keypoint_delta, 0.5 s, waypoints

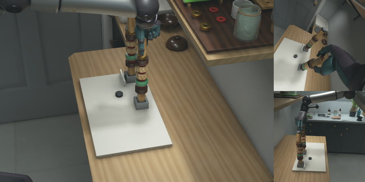R 24 800 1250, 0 100 0, 9 0 100, 36, tips 15 21 124, 24 72 125, 7 72 125, -10 40 66, -21 39 59. Base. Camera 1061, 0 62 79, 100 -1 0

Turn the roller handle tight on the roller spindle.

R501500500500501524495501475t500512500i500487500m500487500r500500500l500500500 B500500500
